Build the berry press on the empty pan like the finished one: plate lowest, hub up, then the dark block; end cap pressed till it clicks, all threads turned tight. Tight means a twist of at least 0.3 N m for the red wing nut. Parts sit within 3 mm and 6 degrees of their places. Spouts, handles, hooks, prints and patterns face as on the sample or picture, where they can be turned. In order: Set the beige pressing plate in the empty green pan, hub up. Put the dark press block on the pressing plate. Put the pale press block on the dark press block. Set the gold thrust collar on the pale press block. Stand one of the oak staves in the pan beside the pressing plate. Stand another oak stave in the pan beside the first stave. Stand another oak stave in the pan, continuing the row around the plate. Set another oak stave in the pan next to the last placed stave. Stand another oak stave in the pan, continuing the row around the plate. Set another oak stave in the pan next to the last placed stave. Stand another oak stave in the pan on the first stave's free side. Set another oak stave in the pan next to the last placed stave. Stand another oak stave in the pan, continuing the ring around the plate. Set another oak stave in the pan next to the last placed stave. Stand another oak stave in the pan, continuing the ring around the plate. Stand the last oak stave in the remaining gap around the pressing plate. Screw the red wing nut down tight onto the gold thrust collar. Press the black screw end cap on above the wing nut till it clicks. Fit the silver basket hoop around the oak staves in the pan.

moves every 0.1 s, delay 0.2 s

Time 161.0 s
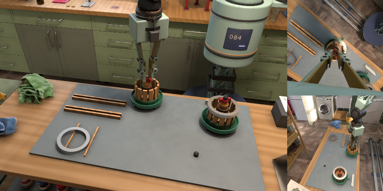C538 R503632453500600500595500532019e538440486

hold
hold
R500502500500503500513
R500500500
R500499500
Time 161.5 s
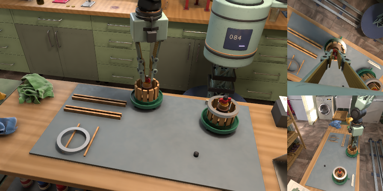C538 R503632453500600500598500520019e538440486

R500498500
R500493500
R500487500
R502478497500498500500
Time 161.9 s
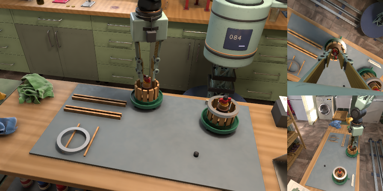C538 R503632453500600500599500517033e538440486

R505474491500495499504
R512484480500494499500
R518500469500493500500
R524513459500492500500
